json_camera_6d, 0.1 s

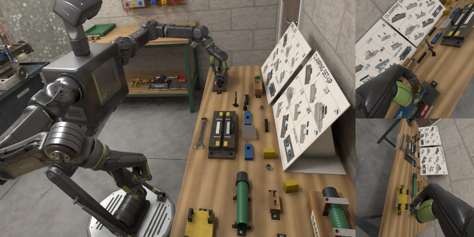R -91 178 671, 37 90 23, 69 -43 59, 0, tips 14 38 123, 19 48 125, 6 44 68, -10 41 60, -22 40 55. L 214 -235 1433, 11 84 54, -82 -23 52, 22, tips 16 -28 124, 23 -65 125, 6 -66 125, -10 -40 64, -21 -39 58. Base. Camera 703, -12 -83 -54
{"right": {"position": [-0.091, 0.178, 0.671], "rotation": [-0.626, 0.064, 0.777, 0.685, -0.431, 0.588], "gripper": 0.000, "thumb": [0.014, 0.038, 0.123], "index": [0.019, 0.048, 0.125], "middle": [0.006, 0.044, 0.068], "ring": [-0.010, 0.041, 0.060], "little": [-0.022, 0.040, 0.055]}, "left": {"position": [0.214, -0.235, 1.433], "rotation": [-0.561, 0.499, -0.661, -0.821, -0.231, 0.523], "gripper": 0.022, "thumb": [0.016, -0.028, 0.124], "index": [0.023, -0.065, 0.125], "middle": [0.006, -0.066, 0.125], "ring": [-0.010, -0.040, 0.064], "little": [-0.021, -0.039, 0.058]}, "base": [0.000, 0.000, 0.000]}

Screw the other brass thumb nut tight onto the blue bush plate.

{"right": {"position": [-0.091, 0.178, 0.671], "rotation": [-0.627, 0.064, 0.777, 0.685, -0.430, 0.588], "gripper": 0.000, "thumb": [0.015, 0.040, 0.122], "index": [0.018, 0.050, 0.125], "middle": [0.006, 0.044, 0.068], "ring": [-0.010, 0.042, 0.061], "little": [-0.021, 0.040, 0.055]}, "left": {"position": [0.214, -0.236, 1.433], "rotation": [-0.695, 0.451, -0.560, -0.711, -0.316, 0.628], "gripper": 0.007, "thumb": [0.017, -0.048, 0.117], "index": [0.023, -0.056, 0.122], "middle": [0.005, -0.056, 0.121], "ring": [-0.010, -0.040, 0.061], "little": [-0.020, -0.040, 0.055]}, "base": [0.000, 0.000, 0.000]}
